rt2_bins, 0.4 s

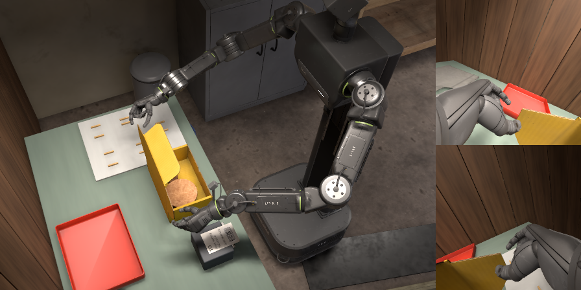R 724 -211 206, 54 66 -53, 78 -63 1, 21, tips 13 16 104, 13 62 105, 5 36 62, -8 33 55, -17 33 50. L 735 192 202, 51 -68 -53, -80 -60 0, 20, tips 13 -16 104, 13 -62 105, 5 -36 62, -8 -34 56, -18 -32 50. Base. Camera 941 840 1547, -27 -51 -82, -90 42 3

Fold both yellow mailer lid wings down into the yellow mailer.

0 130 141 126 129 129 126 217 128 132 128 128 124 128 128 128 128 128 128 128 128 128 128 131 108 127 128 128 126 219 128 124 128 128 131 128 128 128 128 128 128 128 128 128 128 128 128 128
